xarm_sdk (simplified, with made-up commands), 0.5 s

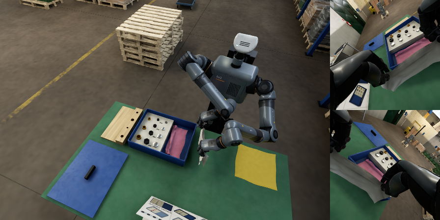R 432 -20 1057, 1 0 -100, 40 -92 1, 0, tips 17 41 121, 24 57 123, 6 57 123, -13 55 121. L 591 49 1057, 0 -1 -100, -40 92 0, 0, tips 17 -40 122, 24 -57 124, 6 -56 124, -13 -52 121. Base. Camera 1148 80 1985, -58 -31 -76, -51 86 3
right.set_servo_cartesian([431.9, -20.5, 1057.3, 179.5, -0.5, 23.6])
right.set_gripper_position(0)
right.move_thumb(16.8, 41.2, 121.1)
right.move_index(24.4, 56.9, 123.4)
right.move_middle(5.6, 57.3, 123.5)
right.move_ring(-13.2, 54.5, 120.8)
left.set_servo_cartesian([591.1, 49.4, 1057.0, -179.8, -0.4, -156.2])
left.set_gripper_position(0)
left.move_thumb(17.5, -40.3, 121.7)
left.move_index(24.4, -56.8, 123.6)
left.move_middle(5.6, -55.5, 123.9)
left.move_ring(-13.0, -52.2, 121.0)
base.move(0.0, 0.0, 0.0)

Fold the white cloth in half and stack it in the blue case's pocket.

right.set_servo_cartesian([406.0, -37.2, 1036.6, 179.5, -0.3, 13.3])
right.move_thumb(17.4, 42.6, 120.6)
right.move_index(24.7, 56.2, 123.2)
right.move_middle(5.6, 57.8, 123.8)
right.move_ring(-13.5, 55.2, 120.8)
left.set_servo_cartesian([575.2, 2.0, 1036.3, -179.7, -0.3, -166.8])
left.set_gripper_position(5)
left.move_thumb(17.5, -44.1, 120.6)
left.move_index(24.4, -54.1, 122.7)
left.move_middle(5.6, -54.6, 123.5)
left.move_ring(-13.1, -52.2, 121.0)
